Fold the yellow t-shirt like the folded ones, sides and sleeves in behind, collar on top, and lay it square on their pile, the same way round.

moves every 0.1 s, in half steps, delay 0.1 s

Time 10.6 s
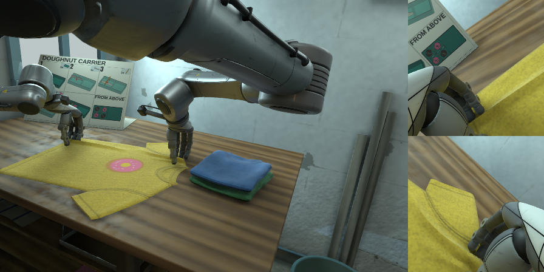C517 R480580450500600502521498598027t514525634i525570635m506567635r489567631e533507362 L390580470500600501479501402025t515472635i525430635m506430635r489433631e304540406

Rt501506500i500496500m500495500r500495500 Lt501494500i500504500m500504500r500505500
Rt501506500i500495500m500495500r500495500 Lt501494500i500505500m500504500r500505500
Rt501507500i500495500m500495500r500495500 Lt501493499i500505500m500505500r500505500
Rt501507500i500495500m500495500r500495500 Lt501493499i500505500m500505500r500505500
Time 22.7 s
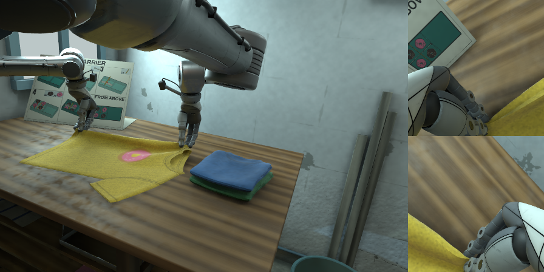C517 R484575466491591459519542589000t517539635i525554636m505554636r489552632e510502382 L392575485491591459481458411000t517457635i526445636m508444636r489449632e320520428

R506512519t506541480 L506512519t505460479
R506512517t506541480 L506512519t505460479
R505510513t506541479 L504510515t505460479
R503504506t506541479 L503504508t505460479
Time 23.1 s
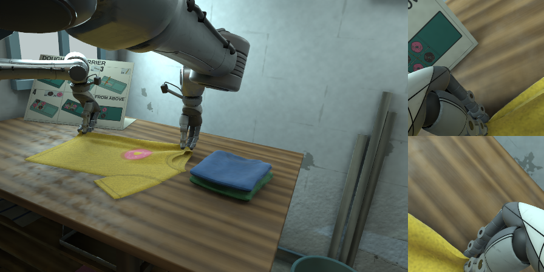C517 R485578471491590458519543588000t517539635i525554636m505554636r489552632e501504386 L394578490491591459481458411000t517457635i526445636m508444636r489449632e325521430

R502500500t506541480 L502500502t505460479
R500498498t506541480 Lt505460479
Rt506541480 Lt505460479
Rt506541480 Lt505460479
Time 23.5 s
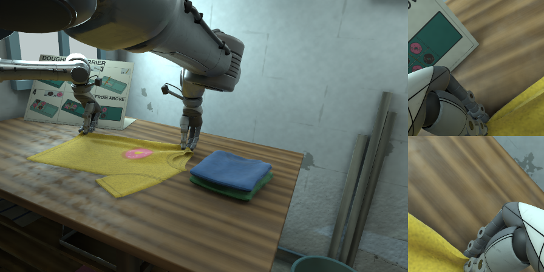C517 R485579471491591459519542589000t517539635i525554636m505554636r489552632e500504386 L394579491491591459481458411000t517457635i526445636m508444636r489449632e325521430

Rt506541480 Lt505460479
R500496496t504534484i496484492m500491494r500503500 L500496498t504467484i495517492m498508495r500496500
R500494496t501513494i499501499m501506498r500508500 L500494498t501489494i498497500m499496498r500489500
R500492498t498492499i501516500m501515500r500519500 L500492500t498511499i500486500m499484500r500476502
R502492498t498485499i504517500m501519500r500521500 Lt497517500i504484499m499487500r500483500
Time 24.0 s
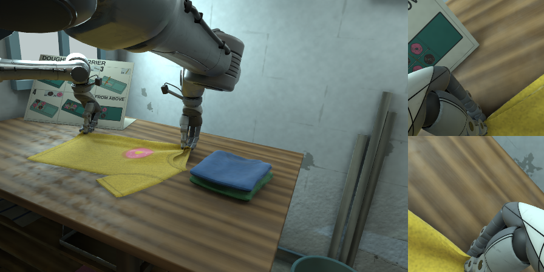C517 R485578472491591459519542589000t517542634i522559636m505557635r489557631e500504386 L394578491491591459481458411000t517456634i522440637m507441635r489442632e325521430

Rt497481501i502519499m501517500 L500494498t496521500i502483498m499484500r500492499
R500494498t498490500i501508499m501509499 L502494498t498511500i501491499m500493500r500495498
R500492498t500498500m500503500 L502492500t500503500i500498500m500496500
Ri500498500 Lr500496500
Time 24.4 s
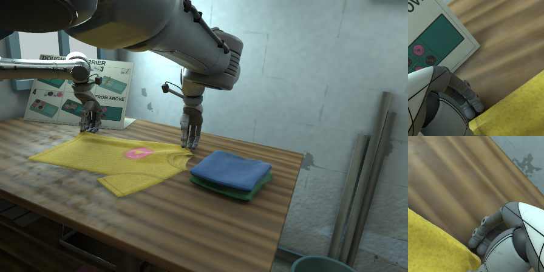C517 R485577472491591459519542589034t514525634i525576635m507575635r489575632e500503386 L394577492491591459481458411034t514475634i525424635m506425635r489427631e325521430

R500494496 L500494498
Lt500499500
hold
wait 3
R499498494
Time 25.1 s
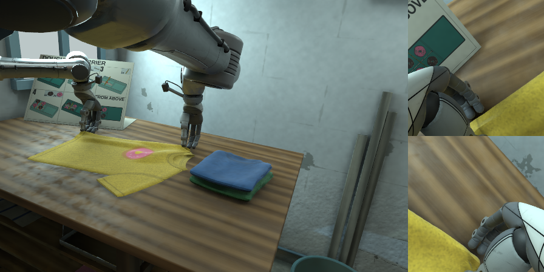C517 R485577472491591459519542589032t515527634i525575635m506575635r489575632e500503387 L394577492491591459481458411032t515473634i525425635m506425635r489425631e326520430

hold
R501498494
hold
hold
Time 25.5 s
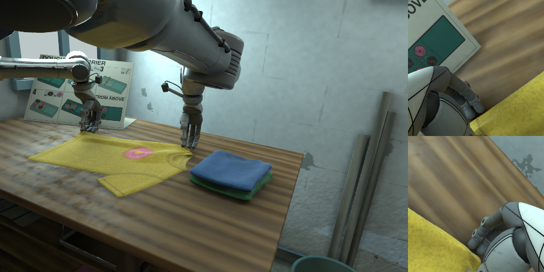C517 R485577472491591459519542589032t515527634i525575635m506575635r489575632e500503386 L394577492491591459481458411032t515473634i525425635m506425635r489425631e326520430

R501482494504502498500t500499500i500501500m500501500r500501500 L500484496504500498500t500501500r500499500
R499466494510500499500t499495500i500505500m500505500r500505500 L501466494508500499500t499504500i500496500m500496500r500496500
R499452490514500498500t499492500i500508500m500508500r500508500 L499452490514500498500t499507500i500493500m500493500r500493500
R500446484517500496500 L500444486517500496500t499507500i500493500m500493500r500493500
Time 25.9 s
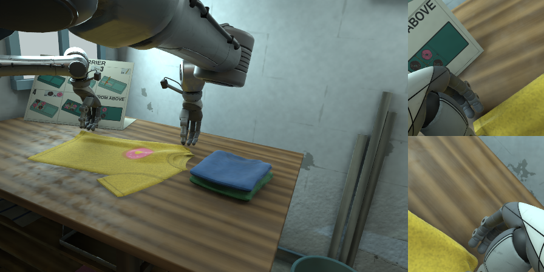C517 R485573472492593463520537591038t514524634i525578635m506578635r489578632e505501385 L394572492492593463481462409036t514476634i525423636m506423635r489422631e324519430

R496444469516500498500e558480473 L495444471517500496500r500496500
R491448455514500498500e561486463 L491450457514500498500
R490460444514500498500e559484461 L489460444514502498500
R487472438512500497500e553488460 L487472438515502496500
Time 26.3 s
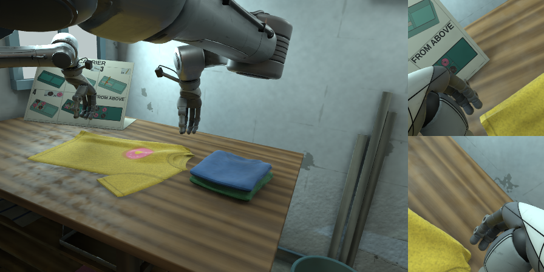C517 R483561465495597476521524595048t513519634i525583635m506583635r489584632e519496377 L392561485494597476480475405048t513481634i525418636m506417635r489417631e315517427

R487486436512500499500e544490465 L487486438512500497500
R487496438512500499500e538496466 L487494440512500497500
R489498438512500497500 L489500438512500497500
R487498438510500497500 L487500436510500497500e467504474
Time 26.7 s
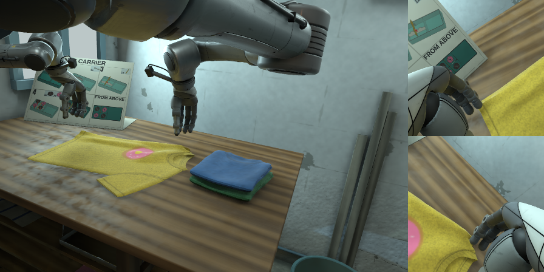C517 R481559452497599487521513597048t513519634i525583635m506583635r489584632e531492368 L389559472497599487479487403048t513481634i525418636m506417635r489417631e304517421

R488500446508500499500 L490498446508500497500e474500479
R493500459506500499500 L493498461506500499500
R499500478 L496500479
hold
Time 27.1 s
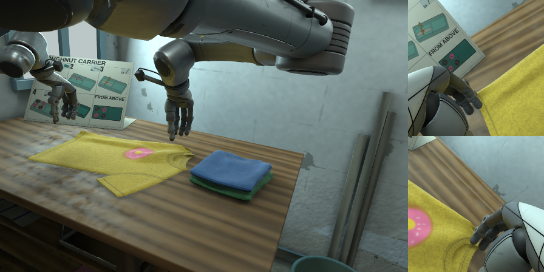C517 R478559442499600494521506597048t513519634i525583635m506583635r489584632e537492361 L387559462499600494479494402048t513481634i525418636m506417635r489417631e297518415

L500500498
hold
hold
hold
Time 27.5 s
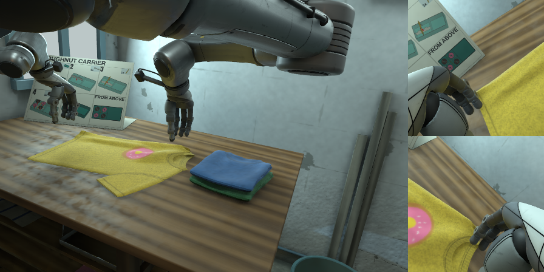C517 R479559442499600493521507597048t513519634i525583635m506583635r489584632e537492361 L387559463498600493479493403048t513481634i525418636m506417635r489417631e297518415

R500498498
R500498500
hold
hold
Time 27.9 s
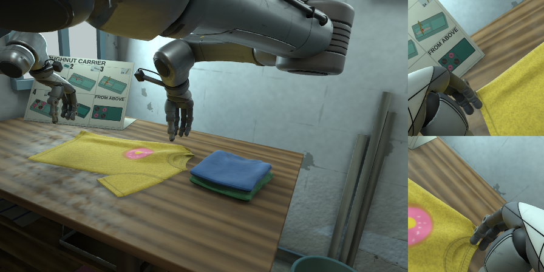C517 R478559443499600493521507597048t513519634i525583635m506583635r489584632e537492362 L387559462498600493479493403048t513481634i525418636m506417635r489417631e297517415

hold
R499502488502500500500 L499502488502500500500
R497508477 L497508477504500498500
R494516469504500498500 L496516467504500498500
R490522465506500499500 L494522463506500499500
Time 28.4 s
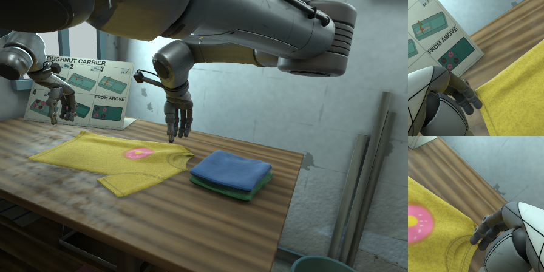C517 R478560441499600494521506597048t513519634i525583635m506583635r489584632e538492361 L387560460499600495479495402048t513481634i525418636m506417635r489417631e296518414

R490528465506500499500 L494526465506500499500
R492530467506500499500 L494530467506500499500
R493532471506500499500 L495532471
R495534475 L497534475504500500500
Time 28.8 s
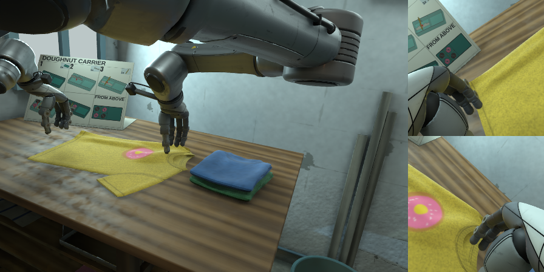C517 R476566434500600499521501598048t513519634i525583635m506583635r489584632e540496358 L386566453500600499479499402048t513481634i525417636m506417635r489417631e293523408

R496538479502500500500 L498538480504500500500
R498538486502500500500 L498540484
R499532492502500500500 L499532490502500500500
R501522494 L500522496
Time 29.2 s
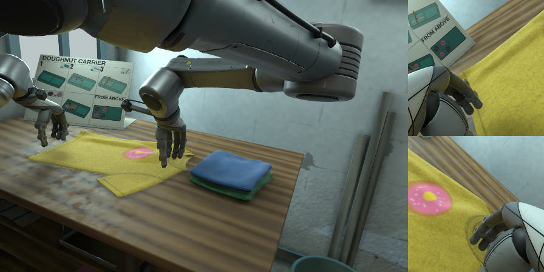C517 R475575430500600501522499598048t513519634i525583635m506583635r489584632e540502356 L385576449500600501479501402048t513481634i525417636m506417635r489417631e292530403

R500510496
L500502498
R500500498
hold
hold
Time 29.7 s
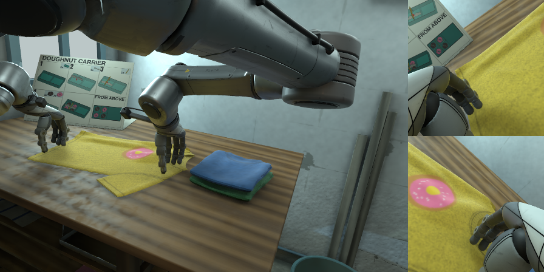C517 R475578429500600502521498598048t513519634i525583635m506583635r489584632e539504356 L385578449500600502479502402048t513481634i525417636m506417635r489417631e293531402

hold
R500502498 L500502498
R500506498 L500506498
R500508498 L500508498e500500502
R500508498 L500508498
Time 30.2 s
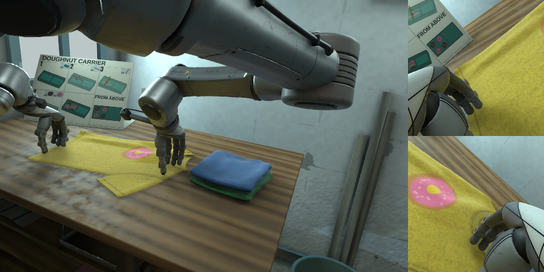C517 R475579429500600502521498598048t513519634i525583635m506583635r489584632e539504356 L385579449500600502479502402048t513481634i525417636m506417635r489417631e292531402

R500508498 L500508498
R500508498 L500508498
hold
R500504498
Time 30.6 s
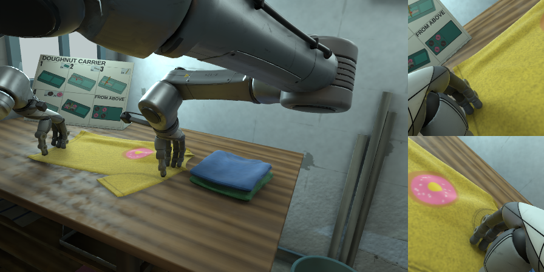C517 R475580429500600502522498598048t513519634i525583635m506583635r489584632e539505356 L385580449500600502479502402048t513481634i525417636m506417635r489417631e293531402

hold
hold
Rt501504500i500497500m500497500r500496500 Lt501495500i500504500m500504500r500503500
Rt501505500i500495500m500495500r500495500 Lt501494500i500505500m500505500r500505500
Rr500495500 Li500505500m500505500
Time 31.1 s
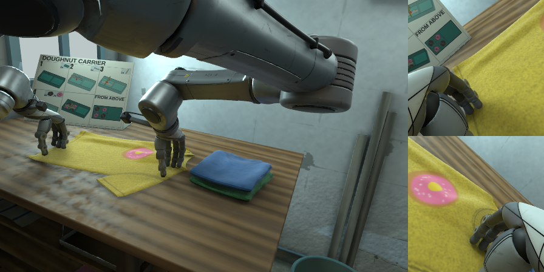C517 R475580429500600501521499598046t513519634i525582635m506582635r489582632e539505356 L385580449500600502479502402046t513481634i525419636m506419635r489418631e293531402

Ri500495500m500495500r500494500 Lt501495500i500505500m500505500r500505500
Rt501504500i500495500m500495500r500494500 Lt501495500i500505500m500505500r500505500
Rr500494500 Li500506500m500505500r500505500
Rt501504500i500495500m500495500r500494500 Lt501495500i500506500m500505500r500505500
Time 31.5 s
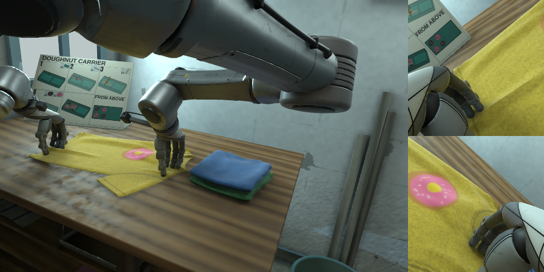C517 R475580429500600501521499598039t514522634i525576635m506576635r489575632e539505356 L385580449500600502479502402037t514478634i525424636m506424635r489424631e293531402

Rt501504500i500495500m500496500r500494500 Lt501495500i500506500m500505500r500505500
Rt501504500i500495500m500496500r500494500 Lt501494500i500506500m500505500r500505500
Rt501505500i500495500m500495500r500494500 Lt501494500i500506500m500505500r500505500
Rt501505500i500495500r500494500 Lt501494500i500506500m500505500r500505500
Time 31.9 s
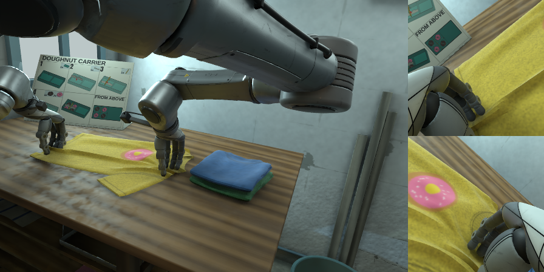C517 R475580429500600501522499598031t514524634i525571635m506571635r489568632e539505356 L385580449500600502479502402028t514475635i525431636m506431635r489430631e293531402

Rt501505500i500495500m500495500r500494500 Lt501493500i500507500m500505500r500505500
Rt501505500i500495500m500495500r500494500 Lt501493500i500507500m500505500r500505500
Rt501506500i500494500m500495500r500494500 Lt501493500i500507500m500505500r500505500
Rt501506500i500494500m500495500r500494500 Lt501493500i500507500m500505500r500505500
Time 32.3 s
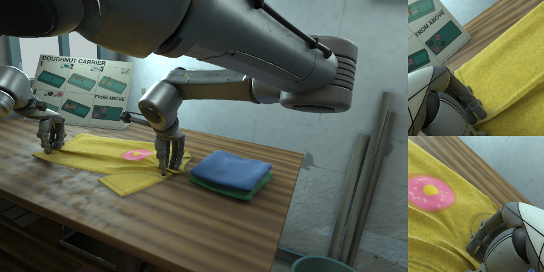C517 R475580429500600502522499598021t515528634i525565636m506565635r489560632e539505356 L385580449500600502479502402014t515468635i525440636m506437636r489437631e293531402

Rt501506500i500494500m500495500r500494500 L500506498t501493500i500508499m500505500r500505500
Rt501506500i499494500m500495500r500494499 Lt501492499i499507498m500505499r500505500
Rt501506500i499494500m500495500 Lt501491499m500506499r500505500
Rt501506500i500493499m500495500 Lt501496499m500505500r500505500
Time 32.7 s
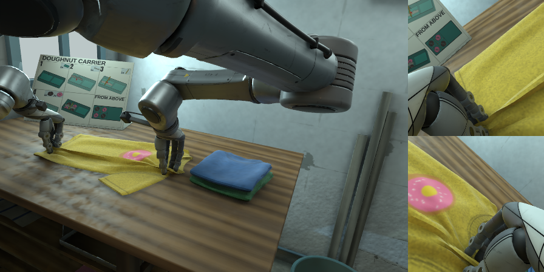C517 R475580429500600502522498598011t516532634i525559636m506560635r489553632e539505356 L385580449500600502479502402003t516464635i525447635m506443635r489443631e293531402

Rt501507500i500493498m500495500 Lm500505500r500505500
Rt501503500m500494500 Lt501491498i500502499m500501499r500503500
Rt501506498i499498499m500499499 Lt503479494i498508497m500503497
Rt502518494i497492497m500496497 Lt504467487i496514493m499506495
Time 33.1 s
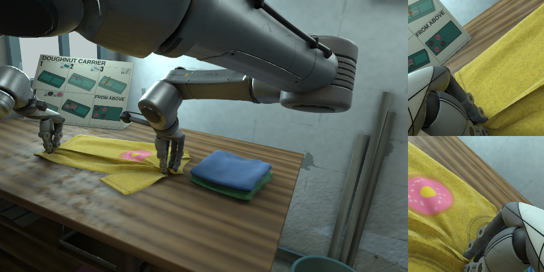C517 R475580429500600502521498598002t516536635i525553635m506555636r489551631e539505356 L385580449500600502479502402001t516465635i525449634m507446636r489448632e293531402

Rt503529489i496486494m499493496 Lt506458480i494518490m499510494
Rt505539482i494480490m499489494 Lt505459480i494520490
Rt505538482i494480490 Lt505460480
Rt505538482 Lt505461481
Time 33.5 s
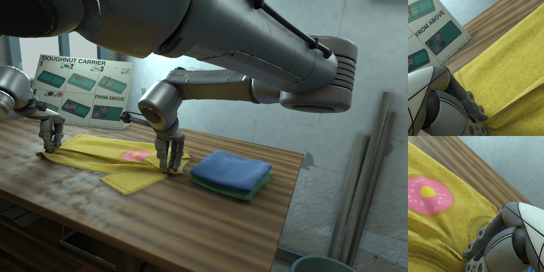C517 R475580429500600502521498598000t516538634i527552635m506555635r489551631e539505356 L385580449500600502479502402000t517461635i525448635m506446634r489449632e293531402

Rt505538482m500488494 Lt505460481
Rt505537482 Lt505460481
Rt505537482i493479489 Lt505460480
Rt505538482 Lt505460480
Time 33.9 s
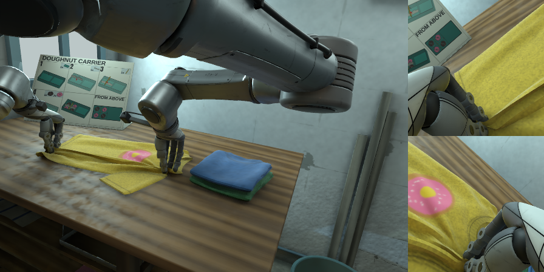C517 R475580429500600502521498598000t517539634i525553635m509555635r489551631e539505356 L385580449500600502479502402000t517461635i525448635m507446634r489449632e293531402

Rt505538482 Lt505460480
Rt505538482m496487494 Lt505460480
R502502498t505538482 L500502500t505460480
R504494500t505538482 L500492500t505460480
R506480501502500498500t505538482 L498480502502500500500t505460480
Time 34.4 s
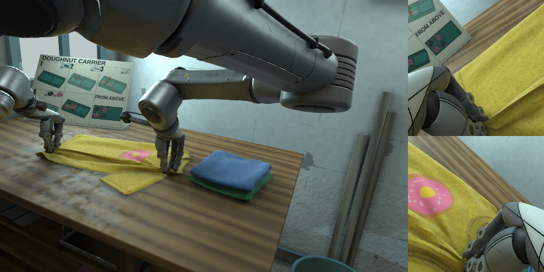C517 R475580430500600502522498598000t517540634i526553635m505553635r489551631e539505356 L385580449500600502479502402000t517461635i525448635m507446634r489449632e293531402

R506466503504500498500t505537481 L499466506504500498500t505460480
R503458504t505537481 L499458506t505460480
R503456506504500500500t505537481 L501456508504500498500t505460480
R505458511506500499500t505537481 L503458510506500499500t505460480
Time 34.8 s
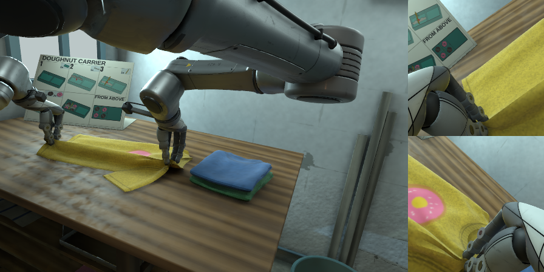C517 R476572431501600504522495598000t517541634i526553635m505553636r489551631e540500355 L385572451501600505479505402000t517461635i525448635m507447634r489449632e292528404

R505460513506500499500t505537481 L503458512506500501500t505461480
R504460515504500498500t505537481 L504460515504500500500t505461480e504480519
R504460515504500498500t505537481 L504460515504500498500t505461480e504478519
R504462517506500499500t505537481 L504460515506500499500t505461480e504482515
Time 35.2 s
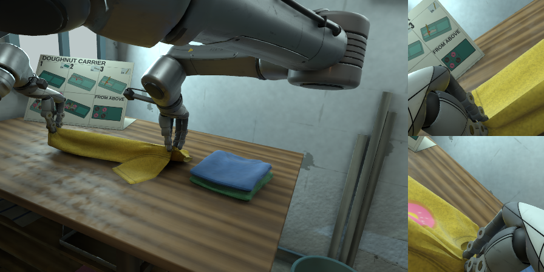C517 R477564434502600508522492597000t517541634i526553635m505553636r489551631e541496356 L386564455501600508479508403000t517461635i525448635m507447634r489449632e292525406

R504462519506500499500t505537481 L504462517506500499500t505461480
R506462519506500499500t505537481 L506462521506500499500t505461480
R506464521506500499500t505537481 L505464523506500499500t505461480
R505466523506500499500t505537481 L505464523506500499500t505461480
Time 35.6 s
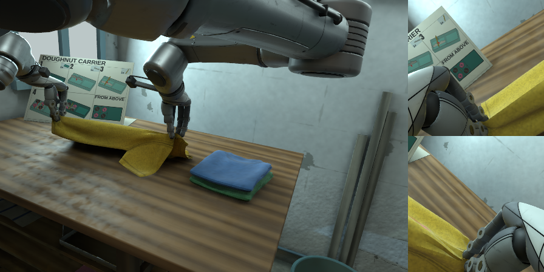C517 R478555440503599513522487597000t517541634i526553635m505553636r489551631e541491357 L387555460503599513479513403000t517461635i525448635m507447634r489449632e293520410

R507468523506498499500t505537481 L505468523506500499500t505461481
R507470525506498499500t505537481 L507468525506500499500t505461481
R507470527506500499500t505537481 L507470527506500499500t505461481
R507472527506500499500t505537481 L507474527506500499500t505461480
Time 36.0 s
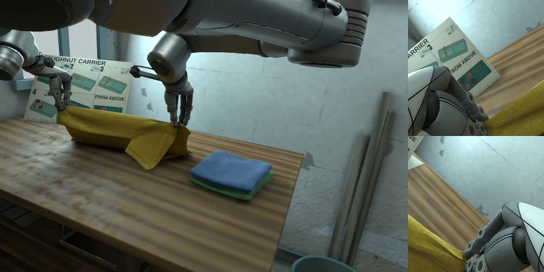C517 R479548446504599517521483596000t517541634i526553635m505553636r489551631e540488359 L388548466504599517479517404000t517461635i525448635m507447634r489449632e295518413

R509476529506500499500t505537481 L509474529508500499500t505461480
R508476531508500499500t505537481 L508476531508500499500t505461481
R508476533508500499500t505537481e493502509 L508478533506500499500t505461481
R508480531506500499500t505537481e491506511 L506480531506500499500t505461481e510492513
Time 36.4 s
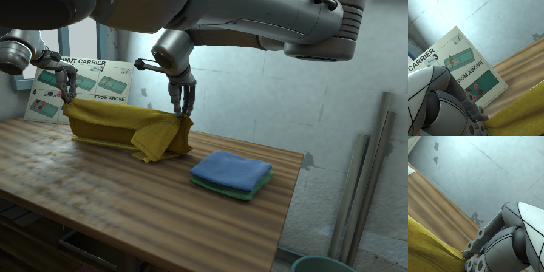C517 R481544453505598521520479595000t517541634i526553635m505553636r489551631e539486360 L390544473504598521479522405000t517461635i525448635m507447634r489449632e297517415

R507486523t505537481 L505484525t505461481
R504490515504500500500t505537481 L504488515504500498500t505461481
Rt505537481 Lt505461481
R502498498t505537481 L500496498t505461481
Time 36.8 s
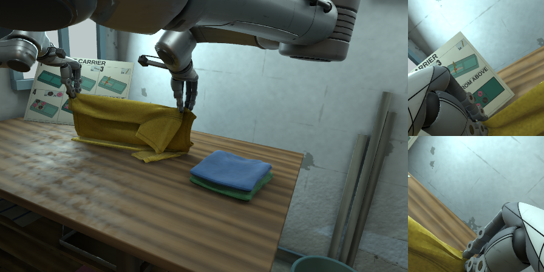C517 R482541458505597523520476595000t517541634i526553635m505553636r489551631e538486362 L391542478505597524479524405000t517460635i525448635m507447634r489449632e298515417

Rt505537481 Lt505461481
Rt505537481 Lt505461481
Rt505537481 Lt505461481
Rt505537481 Lt505461481
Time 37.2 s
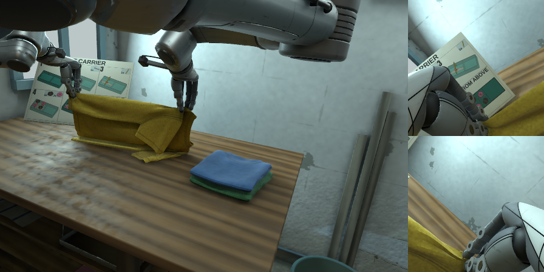C517 R482541458505597524520476595000t517541634i526553635m505553636r489551631e538486362 L391541478505597524480525405000t517460635i525448635m507446634r489449632e298516417

Rt505537481 L500500496t505461481
Rt505537481 Lt505461481
Rt505537481 Lt505461481
Rt505537481 Lt505461481
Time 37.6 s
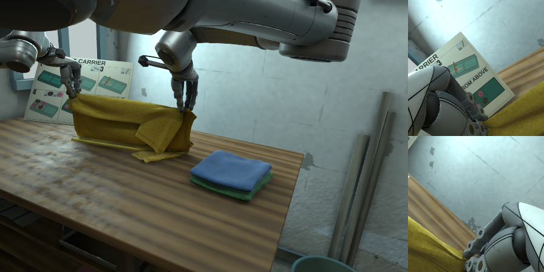C517 R482542458505597524520476595000t517541634i526553635m505553636r489551631e538486362 L391542478505597524480525405000t517460635i525447635m507446634r489449632e298516417

Rt505537481 Lt505461481
Rt505537481 Lt505461481
Rt505537481 Lt505461481
Rt505537481 Lt505461481
Rt505537481 Lt505461481
Rt505537481 Lt505461481
Rt505537481 Lt505461481
Rt505537481 Lt505461481
Rt505537481 Lt505461481
Rt505537481 Lt505461481
Rt505537481 L500496500t505461481
R503494504504500498500t505537481 L501494506502500500500t505461481
R505490513506500499500t505537481 L505490513506500499500t505461481
R506490521508500499500t505537481 L506488521510500499500t505461481
R507490529512500497500t505537481 L507488527512500497500t505461481
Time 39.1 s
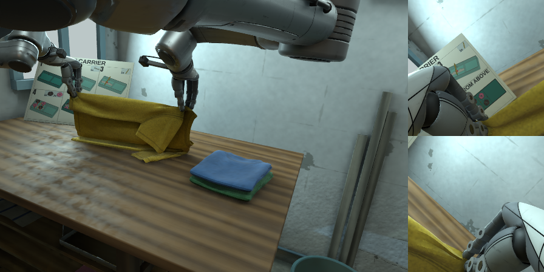C517 R482541460505596526520474594000t517541634i526553635m505553636r489551631e537486362 L391541480506596526480526406000t517460635i525447635m507446634r489449632e299516417

R506492531512500497500t505537481 L508492531512500497500t505461481
R508494531512500497500t505537481 L508496531512500497500t505461481m499510495
R508498531514500498500t505537481 L508498531514500498500t505461481
R509502527514500498500t505537481 L507500529514500498500t505461481
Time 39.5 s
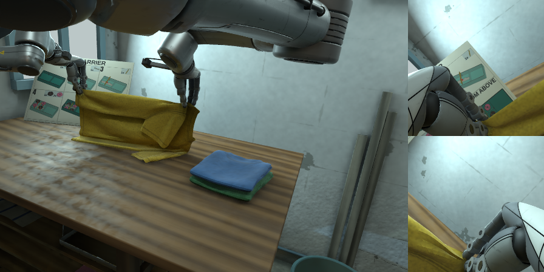C517 R484539469507593535520464591000t517541634i527553635m505553636r489551631e535488364 L393539488507593535480536409000t517460635i525447635m507446635r489449632e302519418

R508502521510500497500t505537481 L507502523510500497500t505461481
R506500515508500497500t505537481 L504502515506500497500t505461481
R503500506t505537481 L501500506504500498500t505461481
Rt505537481 Lt505461480
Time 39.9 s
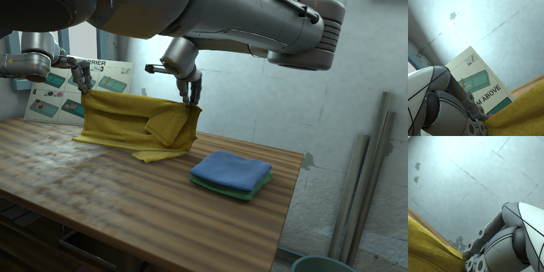C517 R485540474509591541519458589000t517541634i527553635m505553636r489551631e534490365 L394540494509591541481542411000t517460635i525447635m507446635r489449632e303521418

Rt505537481 Lt505461480
Rt505537481 Lt505461480
Rt505537481 Lt505461481
Rt505537481 Lt505461481
Rt505537481 Lt505461480
R500502496t505537481 L500502496t505461480e502498502
R500510496t505537481 L501510494t505461481e502502500
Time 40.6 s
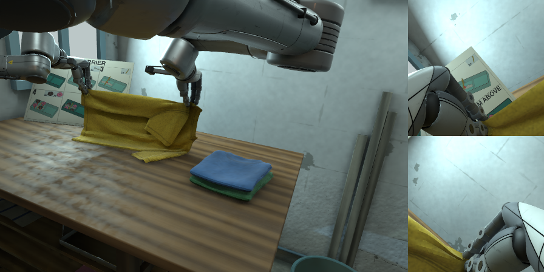C517 R486540474509591541519458589000t517541634i527553635m505553636r489551631e534491365 L394540494509591541481542411000t517460635i525447635m507446635r489449632e303522418

R499520492t505537481 L499516492t505461481
R498524486t505537481 L497522488t505461481
R496522479t505537481 L496522479t505461480
R495516471t505537481 L495518471t505461480
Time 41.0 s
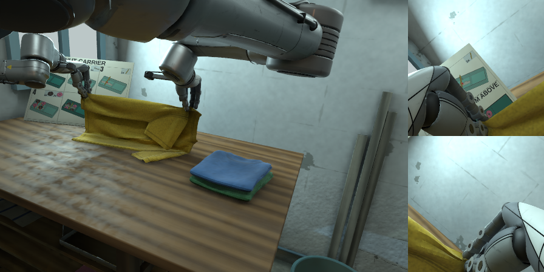C517 R485544473509591541519458589000t517541634i527553635m505553636r489551631e534493364 L394544493509591541481542411000t517460635i525447635m507446635r489449632e302523416

R494514465t505537481 L494514465t505461480
R495512461t505537481 L494512463t505461480
R494512463t505537481 L494514463t505461480
R494516467t505537481 L494516465t505461480
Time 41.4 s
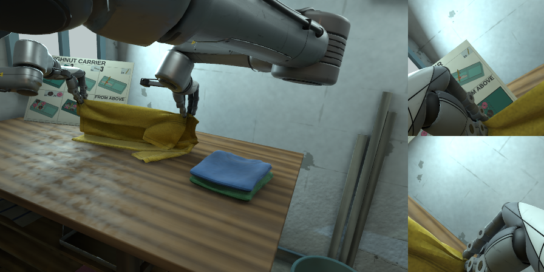C517 R484548466509590542519457588000t517541634i527553635m505553636r489551631e537496361 L392548486509590542481543412000t517460635i525447635m507446635r489449632e300526413

R496520469t505537481 L494518469t505461480e491506489
R496520469t505537481 L493520471t505461480
R496522469t505537481 L495520471t505461480
R495524471t505537481 L495522471t505461480
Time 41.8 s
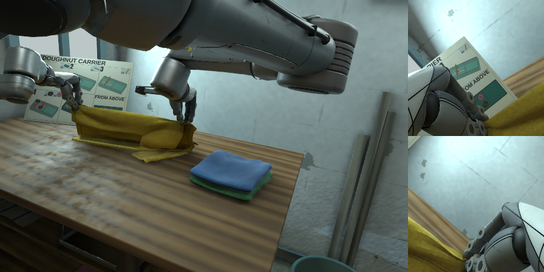C517 R482552459509590542519457588000t517541634i527553635m505553636r489551631e538499359 L391553479509590542481543412000t517460635i525447635m507446635r489449632e297528409

R495520475t505537481 L495520475t505461481
R496516481t505537481 L496516481t505461481
R499510490t505537481 L499510490t505461480
Rt505537481 Lt505461480
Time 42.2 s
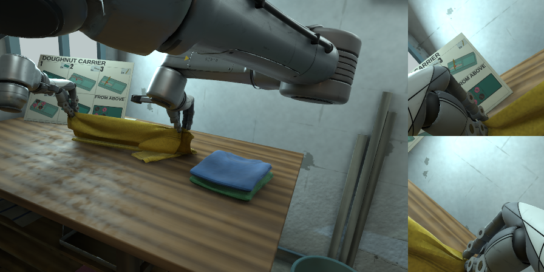C517 R481557454509590542519457588000t517541634i527553635m505553636r489551631e539502357 L390557474509590542481543412000t517460635i525447635m507446635r489449632e295531405

Rt505537481 Lt505461480
R500498496t505537481 Lt505461481
Rt505537481 Lt505461481
Rt505537481 Lt505461480
